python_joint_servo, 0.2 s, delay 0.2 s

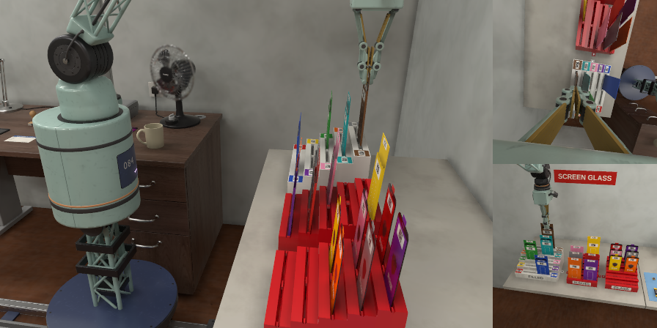R joints 3 34 86 0 60 87, 859 -44 321, 1 0 -100, -100 0 -1, 1. Torso joints 163. Base. Camera 731 -1137 535, -16 90 -40, 99 17 0
arm.servo_j([0.054, 0.590, 1.506, 0.001, 1.041, 1.512])
arm.gripper.move(0.001)
torso.move(0.163)
base.move(0.000, 0.000, 0.000)

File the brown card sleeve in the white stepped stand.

arm.servo_j([0.055, 0.601, 1.519, 0.002, 1.016, 1.510])
arm.gripper.move(0.000)
